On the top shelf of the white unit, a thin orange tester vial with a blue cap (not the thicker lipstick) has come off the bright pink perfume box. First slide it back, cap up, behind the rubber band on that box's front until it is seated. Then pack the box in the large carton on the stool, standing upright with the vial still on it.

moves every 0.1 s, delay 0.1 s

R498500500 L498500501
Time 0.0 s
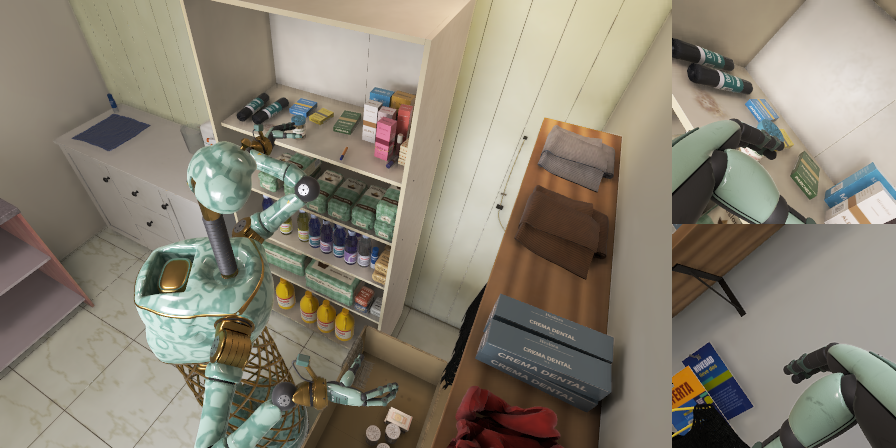C546 R522710339573511567568487428081t513490603i518589604m503590605e433734300 L466674520595501532532480407081t513510603i518411604m503411605e478684460

L499500501
L501499502499501498500
L506498504498504494500
R499499501 L510496506496506490500
L515493508495509487500e499499502
L520491509493512483500e499499503
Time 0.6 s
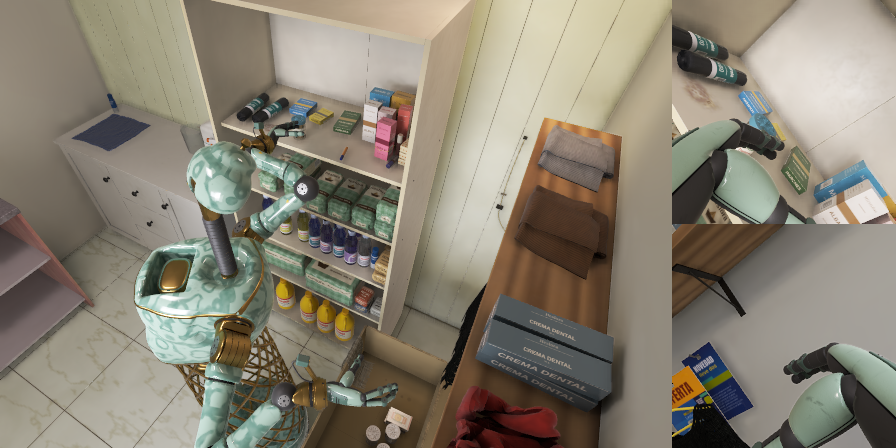C546 R522710339573511567568487428081t513490603i518589604m503590605e433734299 L470672521596492525522473406081t513510603i518411604m503411605e477683460

L524490509490514479500e498498501
L528487507488517475500e497497501
L531484505485521472500e496496501
L533482502482525469500e495495502
L533479498479529466500e495495502
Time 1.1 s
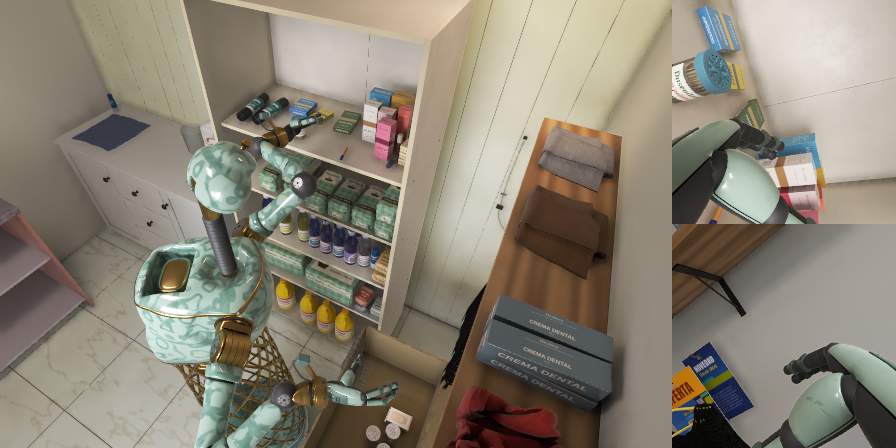C546 R522710339573511567568487428081t513490603i518589604m503590605e433734299 L486664524587451500473453416081t513510603i518411604m503411605e475680461

L531477494476533464500e495495502
L527476491474536462500e494495502
L521474489473539461500e494495502
L514472488472542461500e493495503
L507472488473545460500e493494503
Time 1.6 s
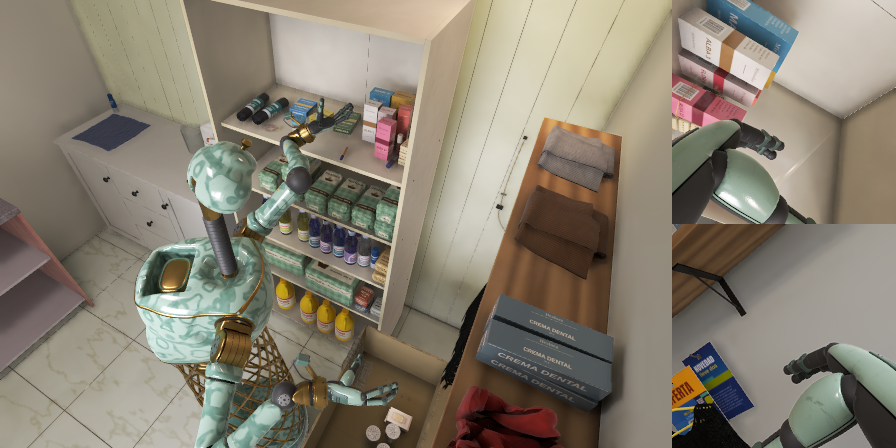C546 R522710339573511567568487428081t513490603i518589604m503590605e433734299 L500648520526404496405475483081t513510603i518411604m503410605e471677463

L499473489474548459500e493494503
L492474492475550457500e492494503
L486477495476551456500e492495502
L482481498479552454500e492495500
L479486500482551452500e493495501
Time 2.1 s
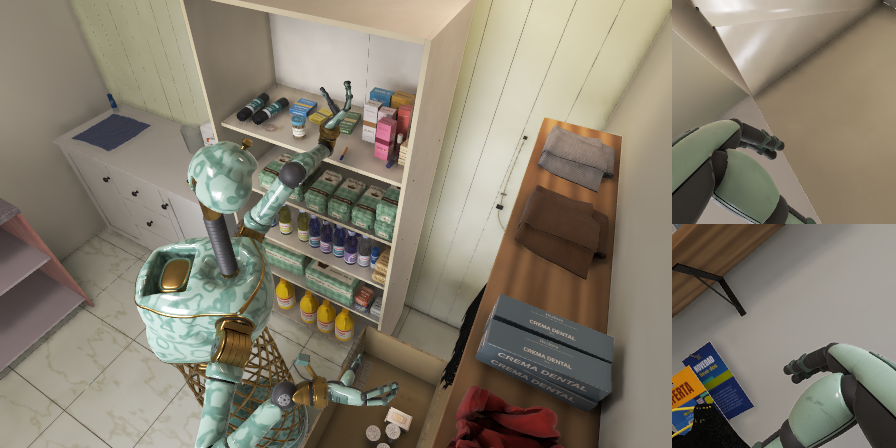C546 R522710339573511567568487428081t513490603i518589604m503590605e433734299 L495635518466420550446560559081t513510603i518411604m503410605e466673463

L479493503484549451500e492494500
L481498505486546450500e492495500
R498500500 L484502506487543449500e493495500
L487506505488539449500e493495499
L492509503488534451500
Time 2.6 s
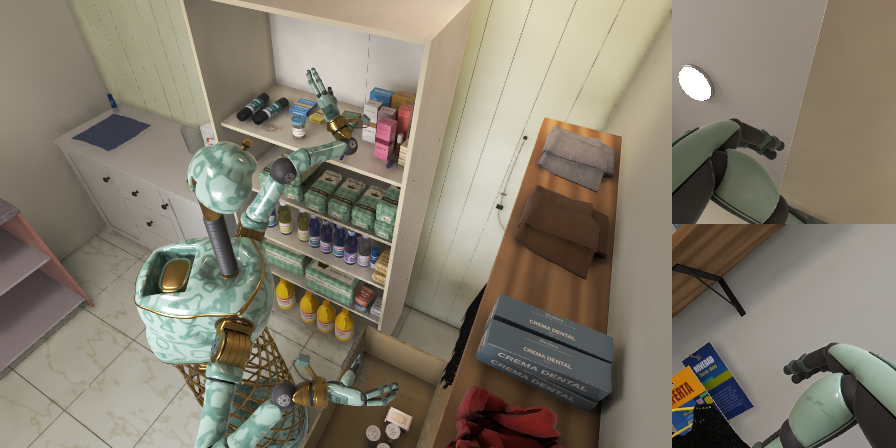C546 R522710339573511567568487428081t513490603i518589604m503590605e433734300 L487634521483473595569565531081t513510603i518411604m503410605e460669463

L496510501488529454500
L499510499487525457500
L501510497487522460500
L502508495488518464500
L503506494489515470500
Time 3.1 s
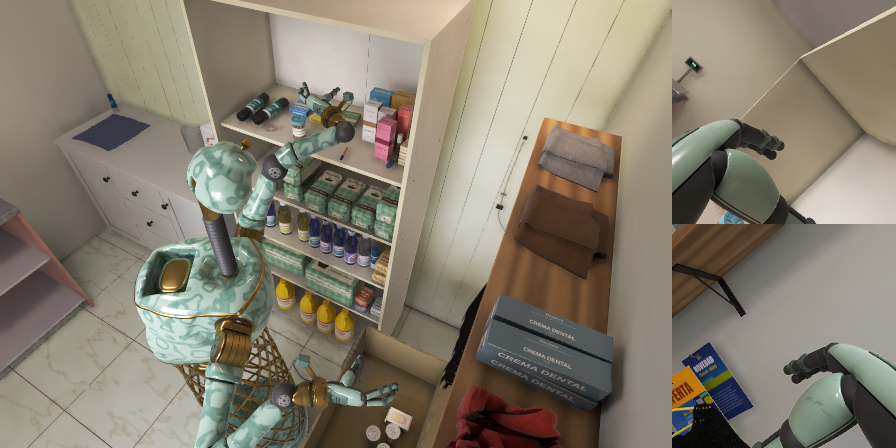C546 R522710339573511567568487428081t513490603i518589604m503590605e433734300 L488640520521495598597488479081t513510603i518411604m503410605e455667463

L504505494490512475500
L503504495492509480500
L502503496494506486500
L500502498496504492500
L499501500498502497500
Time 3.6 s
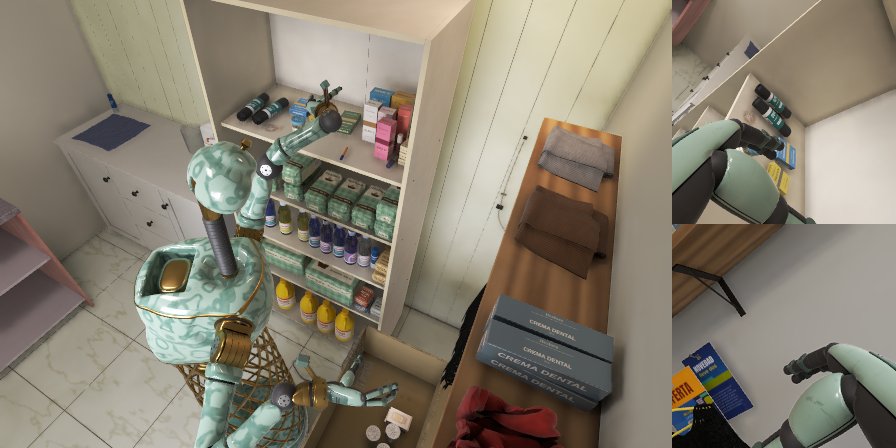C546 R522710339573511567568487428081t513490603i518589604m503590605e433734299 L491642516537498593579448467081t513510603i518411604m503410605e452666463

hold
L498500501500500500500
hold
L498501501
hold
Lt500496501i500505501m500505500
L500502502498501497500
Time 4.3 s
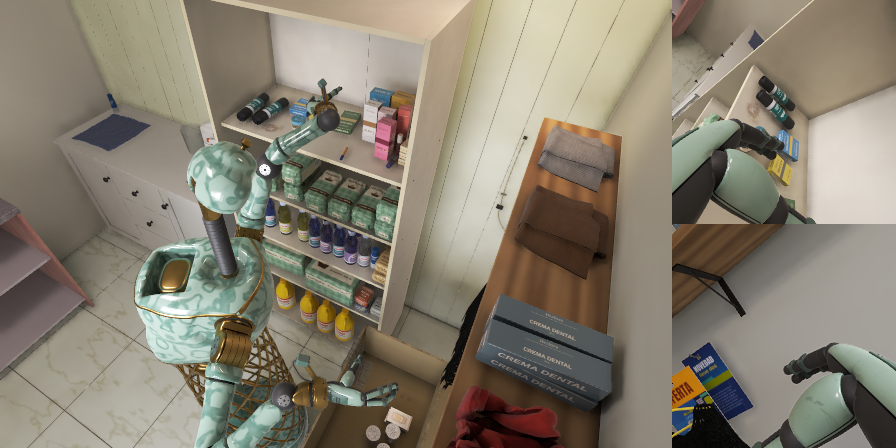C546 R522710339573511567568487428081t513490603i518589604m503590605e433734300 L491642516538498592578447467081t513510604i518412605m503411605e452666463

L502503502497501494500t500496501i500506501m500505500
L505505503495502489500t500497501i500501500m500501500
L508506504493504485500t500488502i500506501m500503500
L510508505492504482500t500497500i500501500m500501500
L512510505491504480500t500489501i500507501m500504500
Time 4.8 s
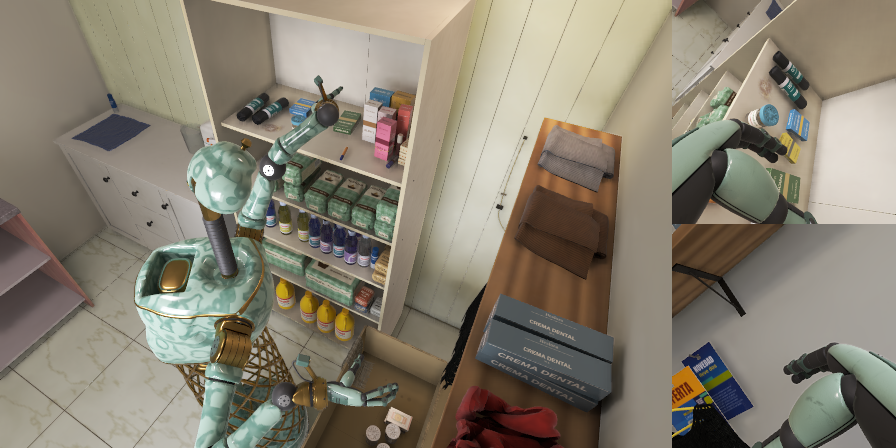C546 R522710339573511567568487428081t513490603i518589604m503590605e433734300 L495644518543498590561427470068t513499606i518420606m503417605e456667463

L512511504490504478500t500480500i500513501m500508500
L512512503489503477500t500499500i500502500m500502500
L511513501488501478500t500510498i500494499m500498500
L512515500487500478500t500515498
L512515499486499478500i500494499
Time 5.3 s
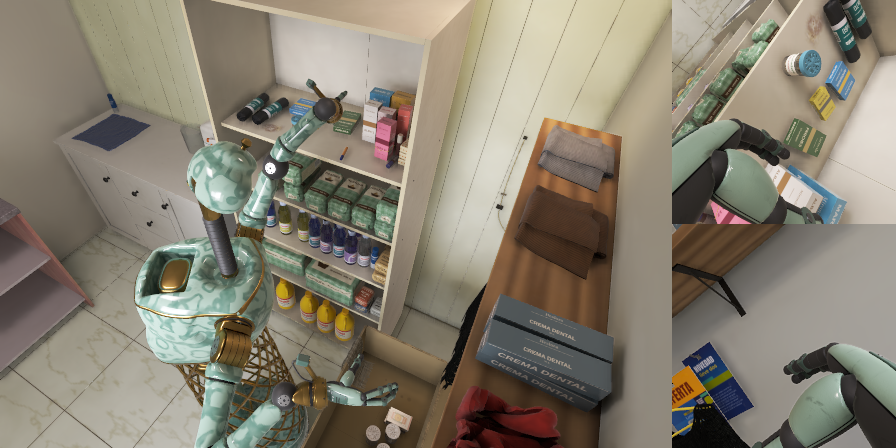C546 R522710339573511567568487428081t513490603i518589604m503590605e433734300 L503651519545498589523404487067t513500605i518420606m503419605e456668466

L511515499486499479500
L512516497485498479500
L511516496484497479500
L511515496483497480500
L511515496483496480500
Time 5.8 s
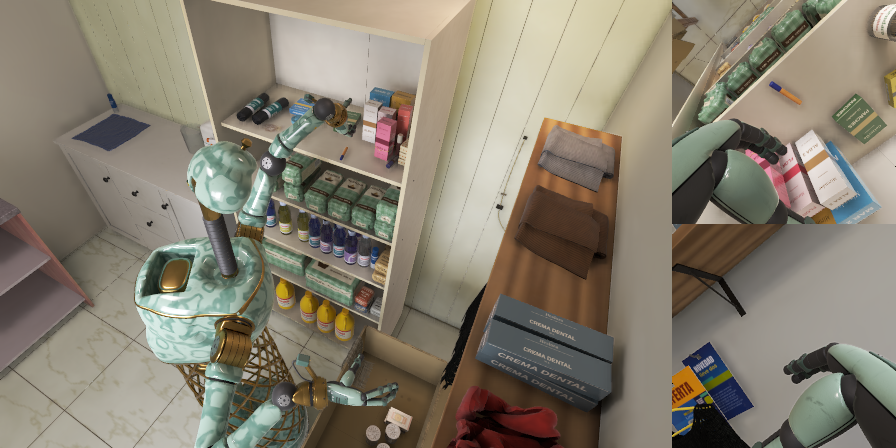C546 R522710339573511567568487428081t513490603i518589604m503590605e433734300 L511660517542507591482403516072t513503604i518418605m503418605e453670472

L511515495482496480500
L511515494482496481500
L510514494482496482500
L510514494481496481500
L510513494481496481500e492506512
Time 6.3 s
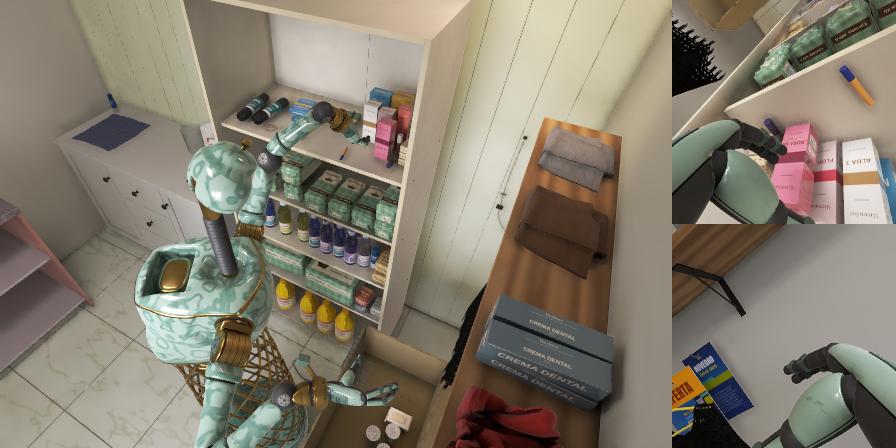C546 R522710339573511567568487428081t513490603i518589604m503590605e433734300 L518668513540524589447427543072t513503604i518418605m503418605e449673480

L510513493481495482500e493507512
L510513493480495483500e495512515
L510513493480496483500e497516519
L510513493480496482500e498519520
L510513494481496483500e499521519
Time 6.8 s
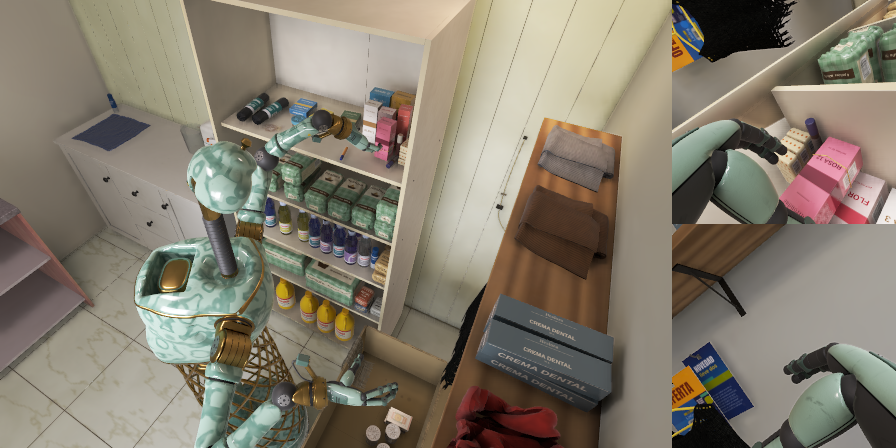C546 R522710339573511567568487428081t513490603i518589604m503590605e433734300 L525676509543541580424469557072t513503604i518418605m503418605e446680489

L510512497483497485500e502521516
L510511501485497487500e505520513
L510510507490498491500e507516509
L510508510494499495500
L507506509
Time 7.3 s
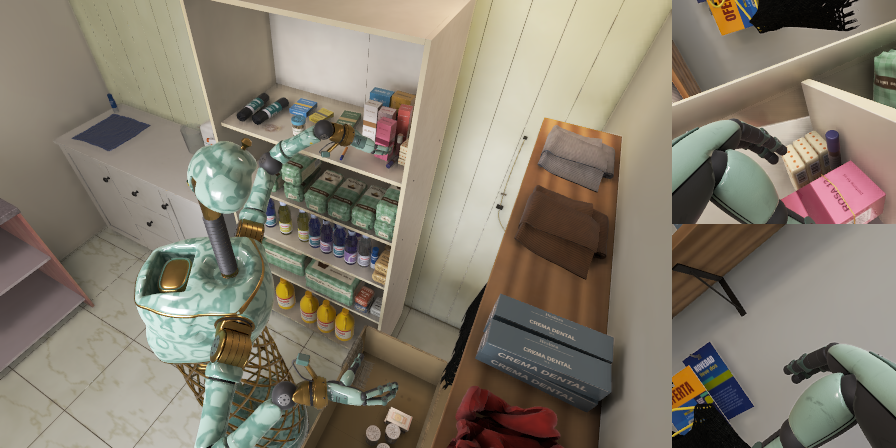C546 R522710339573511567568487428081t513490603i518589604m503590605e433734299 L531682511549550571418500557072t513503604i518418605m503418605e447689495

L504503506
L501501502
L498500500
hold
hold
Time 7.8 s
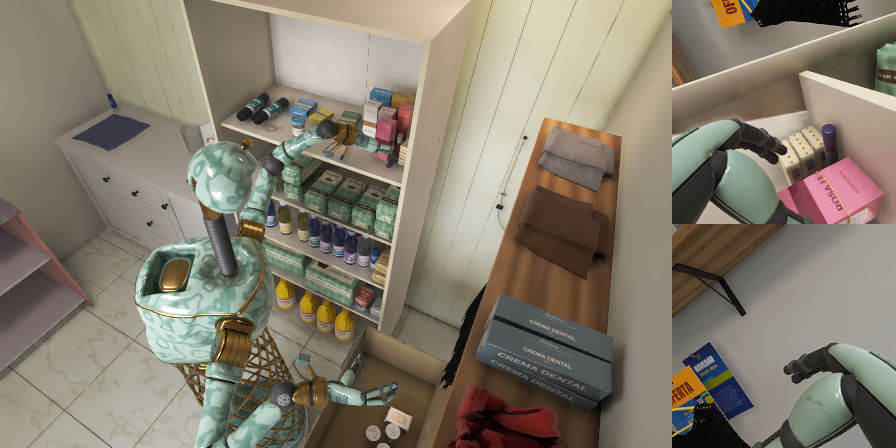C546 R522710339573511567568487428081t513490603i518589604m503590605e433734300 L533683513549550571418500557072t513503604i518418605m503418605e448690495

hold
hold
L498500499
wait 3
L500500501
L501501504
L504503507
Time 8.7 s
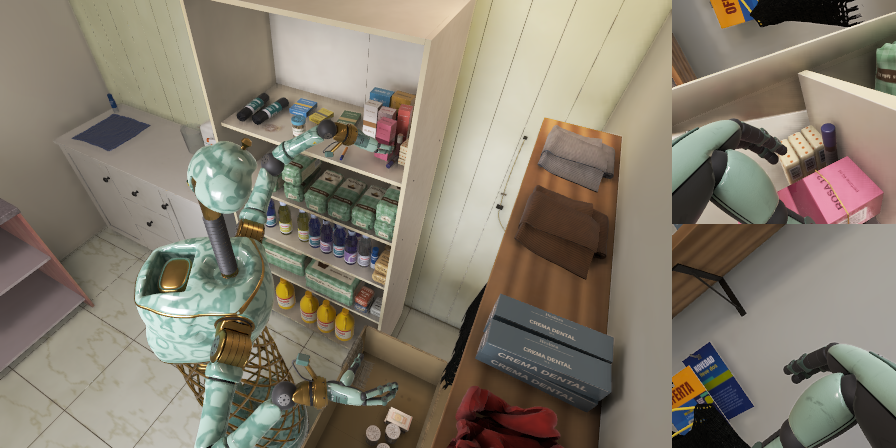C546 R522710339573511567568487428081t513490603i518589604m503590605e433734300 L533683514549550571418500557072t513503604i518418605m503418605e448690495

L507504511t500496500i500504500m500504500
L508503513t500495501i500503501m500502500
L508503514t500496500i500503500m500503500
L507503511t500495500i500504500m500505500
L505502508i500502500
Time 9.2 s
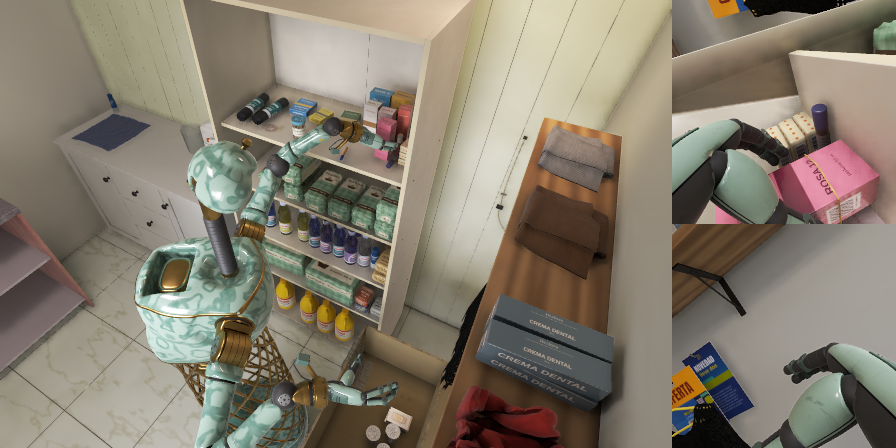C546 R522710339573511567568487428081t513490603i518589604m503590605e433734300 L538685521549550571418500557063t513498605i518423606m504422605e453690493

L502501505i500503500m500504500
L500499502t500496500m500501500
L499499500t500490500i500506500m500503500
Lt500484499i500509500m500505500
Lt499503500i500500499m500501500
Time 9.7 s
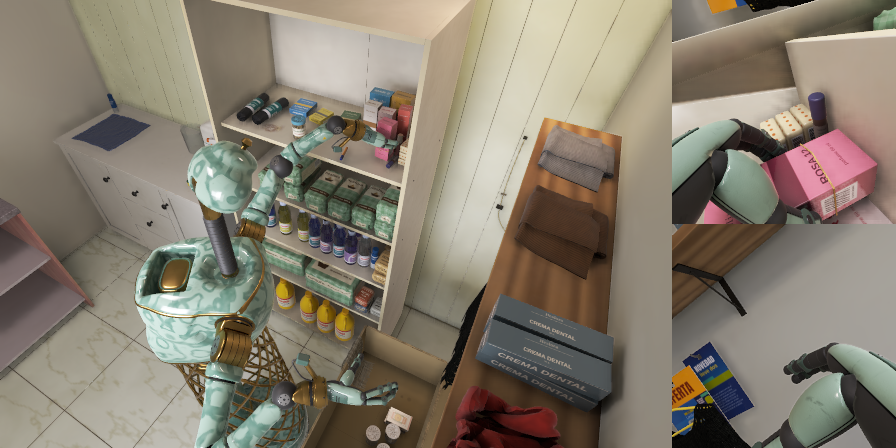C546 R522710339573511567568487428081t513490603i518589604m503590605e433734300 L539685523549550571418500557048t513489605i518429606m504427605e455689492

Lt500505500i500498500m500505500
Lt500497500i500501500m500501500
Lt501488499i500506500m500503500
Lt501482497i500510499m500503499
Lt501485498i500509499m500505499
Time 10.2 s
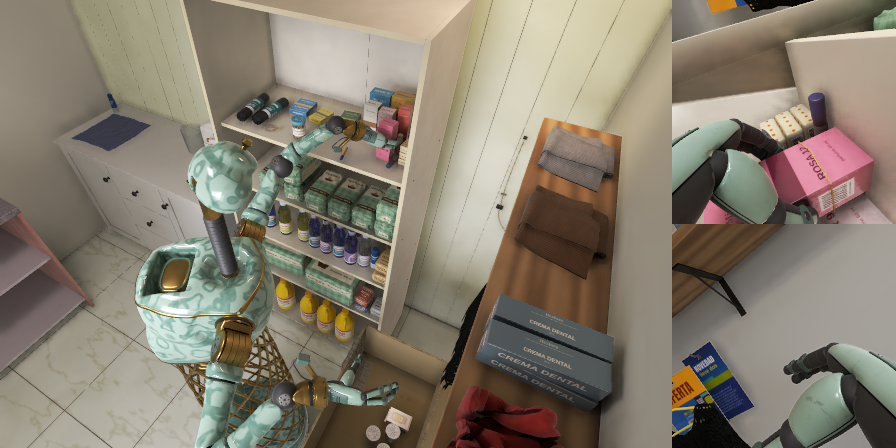C546 R522710339573511567568487428081t513490603i518589604m503590605e433734300 L539686523549550571418500557046t513488604i518430605m504429605e455690492

L498500499t501485498i500510499m500507499
hold
hold
Lt500485498
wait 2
L497500500
hold
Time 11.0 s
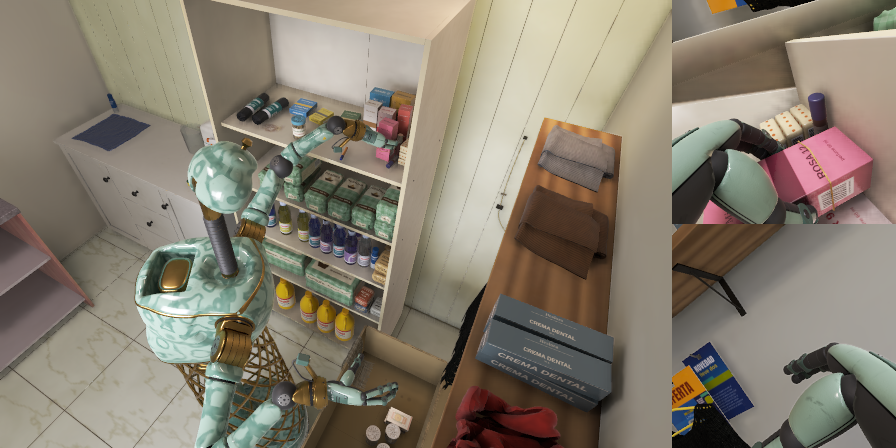C546 R522710339573511567568487428081t513490603i518589604m503590605e433734300 L539686523549550571418500557045t513488605i518430605m504430605e455690493

hold
hold
R498500499500498498500t500505501i500495501m500495500 L498498498
R498500500499496497500 L497495496
R498500501499494495500i500494501m500495500 L493492491
R497499501498491492500t500505500i500496500m500495500 L489490485
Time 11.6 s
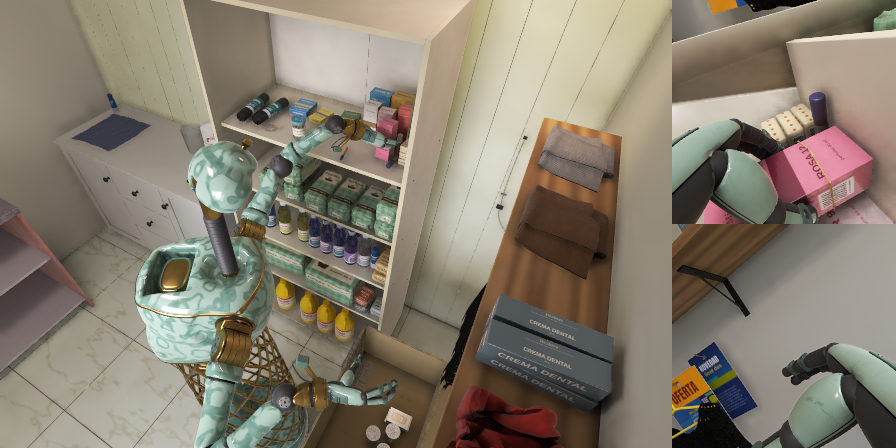C546 R522710340571509570571484431078t513494604i518584605m503585605e431735300 L539684522549550571418500557045t513488605i518430605m504430605e454689492

R496499501497488491500t500505501m500499500 L483490478
R495498501497486491500t500518501i500490501m500495500 L479492472
R495497500497487492500t500505501i500497501m500498500 L480496470500502500500
R496496498496489494500t500513500i500492501m500494500 L483499471500504500500e492506506
R496496499496489495500t500492499i500505499m500501500 L485499471500505500500e497509506
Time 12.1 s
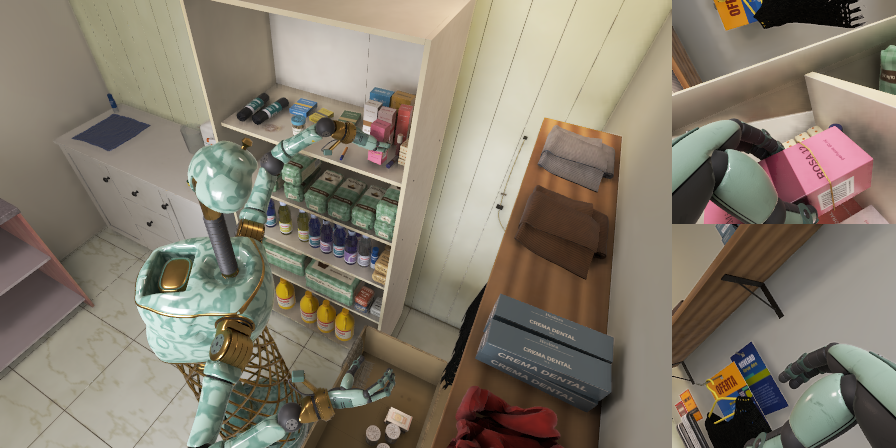C546 R520709341554504584581469450060t513506606i518576606m503580605e428727299 L530681509551550570419500558045t513488605i518430605m504430605e446690496

R496496501496489496500m500501500 L487500470500508501500e499507504
R496495501495489497500 L488501469500510501500e499506503
R494494502494487498500 L487501465499512500500e499506503
R492492502493486499500 L486501459499516500500
R491491502491485501500 L485502454500518501500
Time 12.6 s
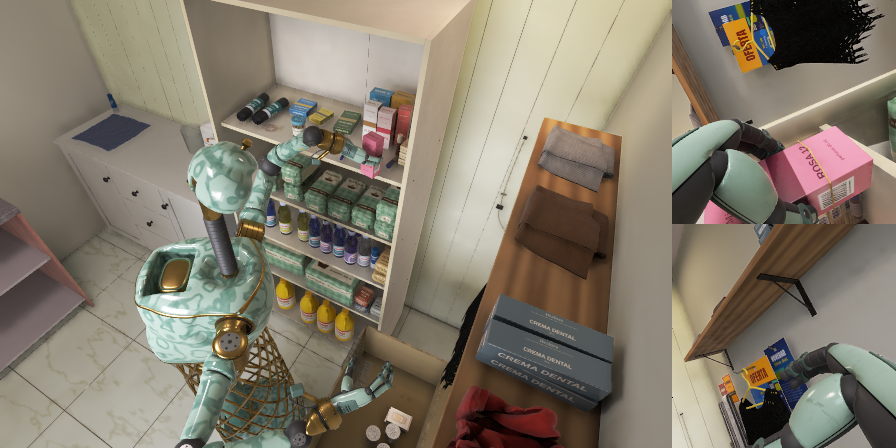C546 R518706342533510594588460474069t513499605i518580605m503580605e430714298 L524681490563550560431500572045t513488605i518430605m504430605e445693498

R491490502490485502500 L485502452500518501500
R492489503490486503500 L486503452500519501500
R492489503489487503500 L486504452500519501500
R492489504488487504500e522509498 L487506452499519501500
R491488505488487505500 L487509453499519501500
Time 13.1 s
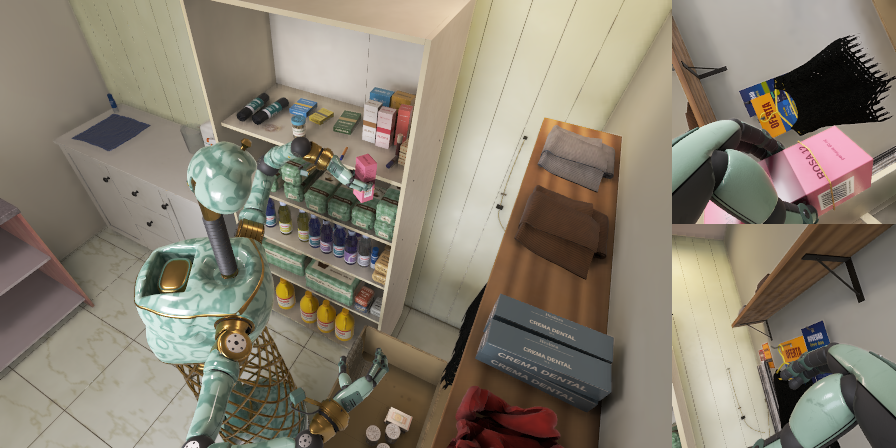C546 R513701344506531595592462507069t513499605i518581605m503581605e438712297 L517683463579550536459499591045t513488605i518430605m504430605e444692498

R491487505489487505500 L486511453499519501500
R491488506489488505500e536507505 L486511453499520500500
R491489508488488505500e534498507 L486511453500520500500e505497499
R490488510488487505500e533490510 L486512453500519501500e513495493
R489486513487487505500e532483512 L486512453499519501500
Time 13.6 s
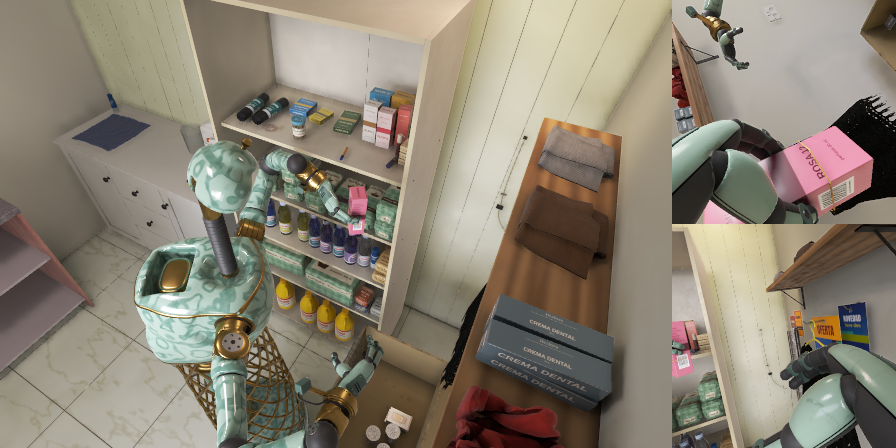C546 R508695346480550584590476536070t513498605i518581605m503581605e456714300 L510689435586551506494498600045t513488605i518430605m504430605e448690495

R489487514487487505500e529479514 L487512453499519501500
R489488515488488505500e525478515 L487512453499519501500
R490489515490489505500e520479515 L486511453499520500500
R491491513492491504500 L486511453499520500500
R493494509494494503500 L487512452499519501500
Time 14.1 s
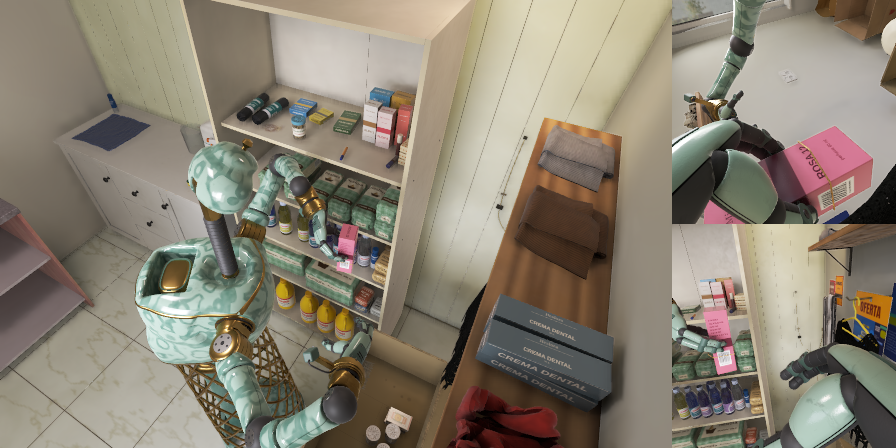C546 R502689353457564563581496559070t513498605i518581605m503581605e467703308 L504696408582552476529499596045t513488605i518430605m504430605e458685488

R495497506 L487512452499519501500
R497499503499499500500 L487512452499519500500
L487511452499519500500
L488511452499519500500
L488511455499518500500
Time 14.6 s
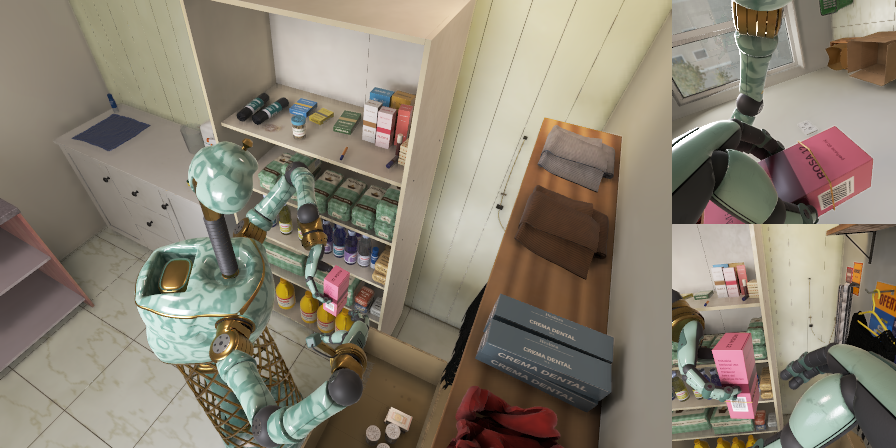C546 R501688354453566559578500562070t513498605i518581605m503581605e468701309 L497702380568553449560499580045t513488605i518430605m504430605e474685471

L489510460499516501500
L491507468499513500500
L493505479499509500500
L495502489499505500500
L497501497
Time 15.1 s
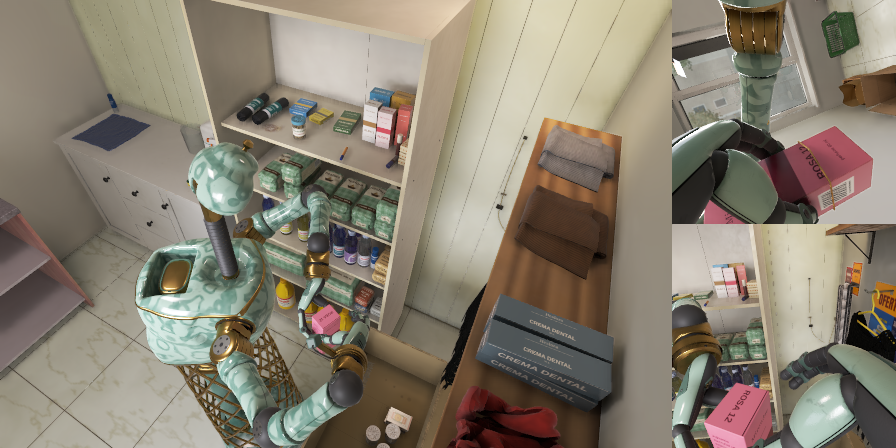C546 R501688354453566559578500562070t513498605i518581605m503581605e468701309 L493707361553554435578500563045t513488605i518430605m504430605e483690457

L498500501499501500500
hold
hold
hold
hold
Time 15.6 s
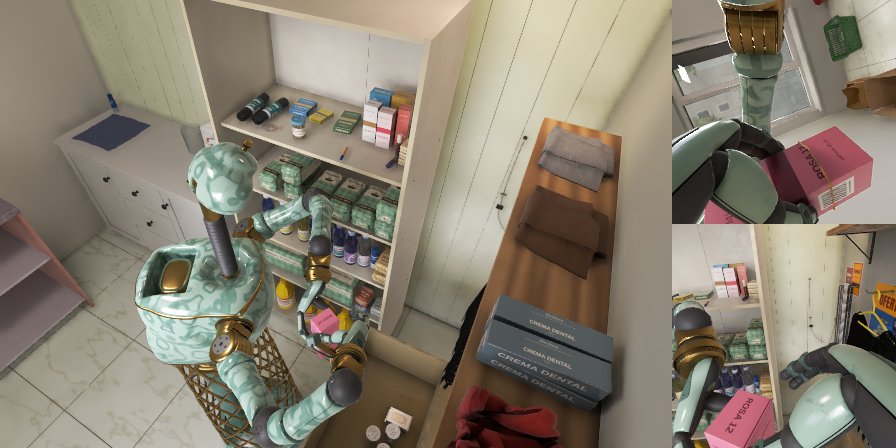C546 R501688354453566559578500563070t513498605i518581605m503581605e468701309 L493707361552553433578500562045t513488605i518430605m504430605e483691457

R497500502 L498500502
hold
hold
hold
hold
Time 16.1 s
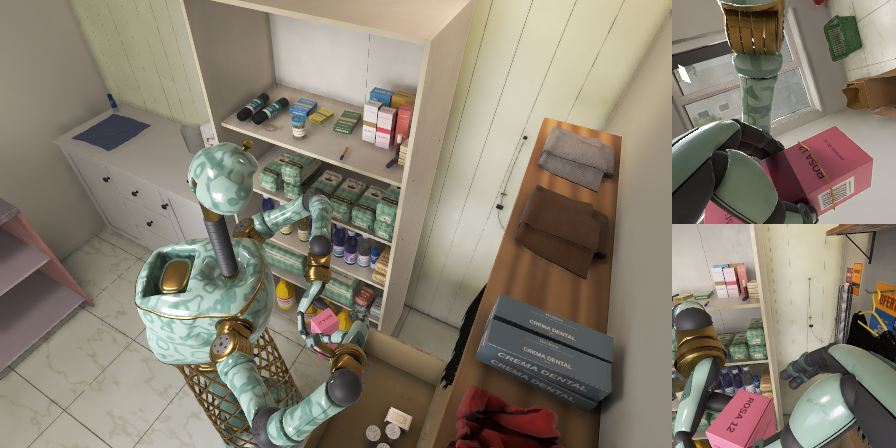C546 R501688355453566559578500562070t513498605i518581605m503581605e468701309 L493707361553553433578500562045t513488605i518430605m504430605e483691457

R496502503t500503500i500497500m500497500
R493504504t500505501i500496501m500498500
R491507506501501500500t500502500i500497500m500498500
R488510508t500505500i500496500m500498500
R487512510t500512500i500492500m500496500
R487513511500501500500t501521499i500487500m500492500
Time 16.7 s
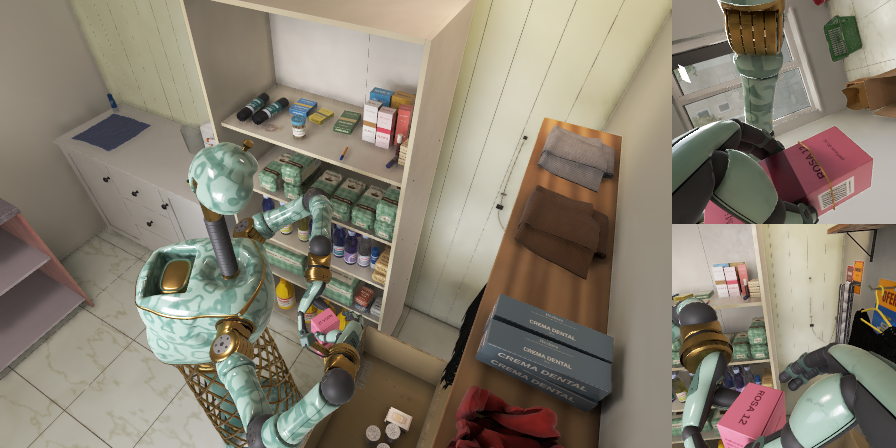C546 R497692357454565560579500562060t513504605i518575606m504578605e464705305 L493707361552553433578500562045t513488605i518430605m504430605e483691457

R490511510t500497500i500500499m500497500 L499500502
R493508509t499494499i500504499
R495506507t499492499i500505500
R497503504t499497499i500502500
hold
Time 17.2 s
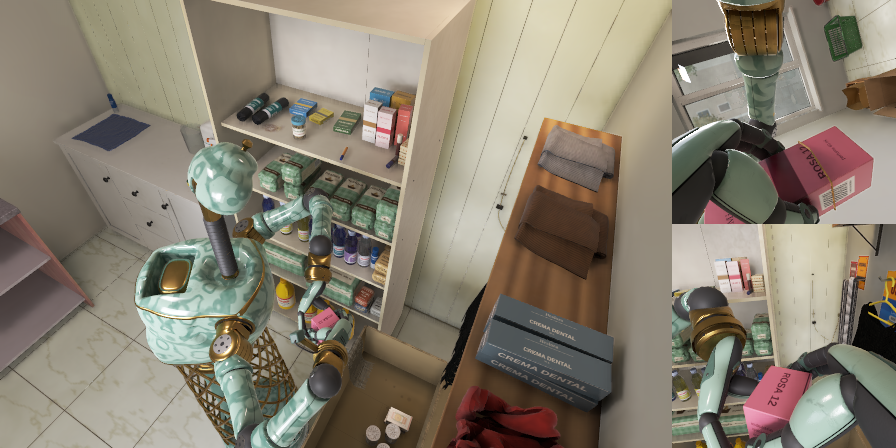C546 R493696361454565560579500561057t513504604i518575605m504574605e460708303 L493707361552553433578500562045t513488605i518431605m504430605e483691457

R498500502t500501500
Rt500505500i500496500m500496500
Rt500506500i500494500m500495500
Rt500506500m500495500
Rt500505500i500495500m500495500
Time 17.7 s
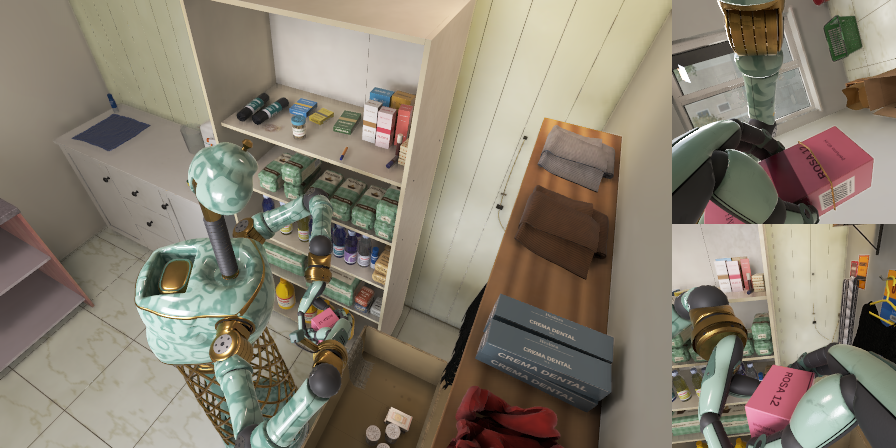C546 R493697361454565560579500561050t512508604i518570605m504570605e460708303 L493707361553553433578500562045t513488605i518431605m504430605e483691457

Rt500499500i500495500m500495500
Rt500504500i500498500m500499500
Rt501514499i500493499m500497499
Rt502523497i500488499m500495499
Rt502525495i499486498m500493498
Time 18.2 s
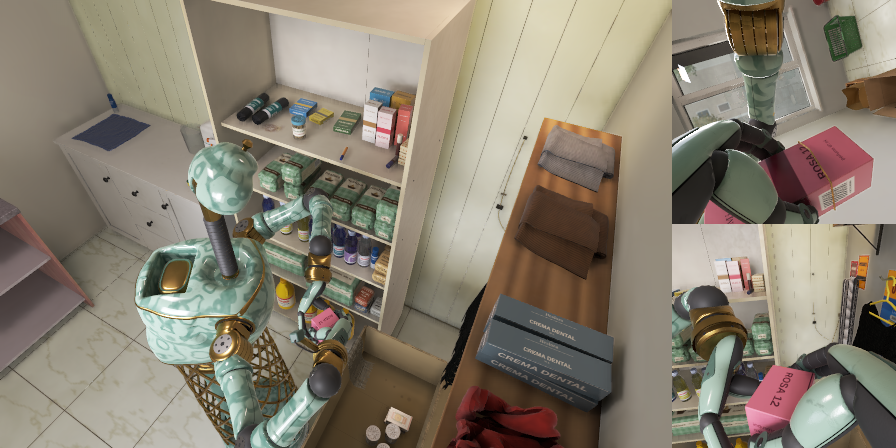C546 R493697361454565560579500561045t513510604i518567605m504568605e460708303 L493707361553553433578500562045t513488605i518431605m504430605e483691457

Rt502525495i499484497m500491498
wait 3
Lt500488498i499507500m501504499
Lt500496500i500502500m500501500
Lt500501500i500499500m500499500
Lt500502500i500498500m500498500
Lt500503500i500497500m500497500
Lt500504500i500496500m500496500
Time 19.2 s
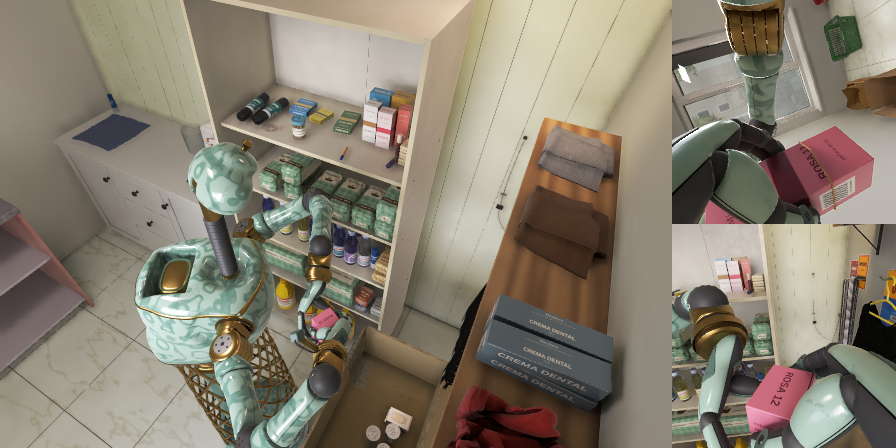C546 R493697361454565560579500561044t513511605i517567605m503567605e460708303 L493707361552553433578500562050t513491605i518428605m504428605e483691457

Lt500506500
hold
L498500502t500505500i500497500m500497500
L495498506t500506500i500495500m500495500
L490496511
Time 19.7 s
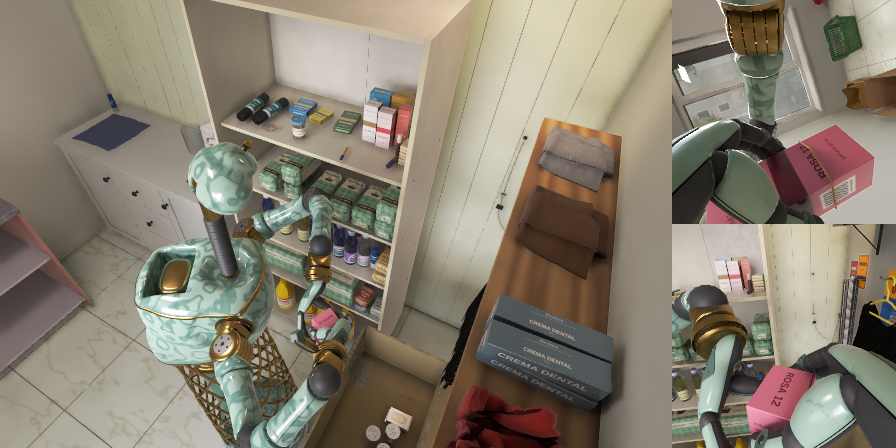C546 R493697361454565560579500561044t513511605i517567605m503567605e460708303 L492707362552553433578500562062t513498605i518423605m504423605e483691458

L485494518
L482493523
L485494520
L489496513
L494499506
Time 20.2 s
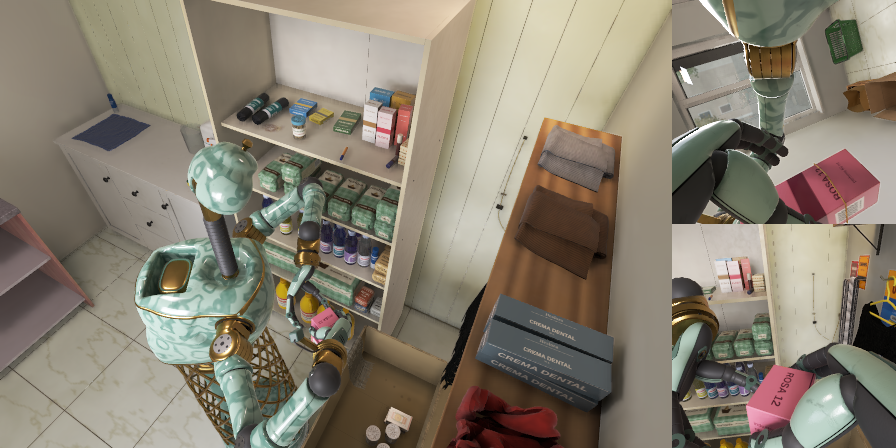C546 R493696361454565560579500561044t513511605i517567605m503567605e460708303 L485704371553553433578500562068t513501605i518421605m504421605e479688467

L498500502
hold
Rt501525495
hold
hold
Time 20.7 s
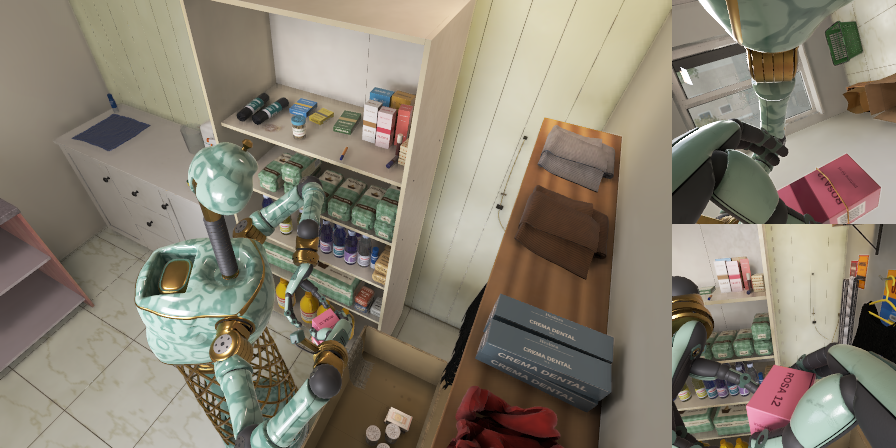C546 R493697361454565560579500561044t512511605i517567605m503567605e460708303 L485704371552553433578500562068t513501605i518421605m504421605e479688467

L497500503
L497499503
hold
hold
hold
Lm500501500
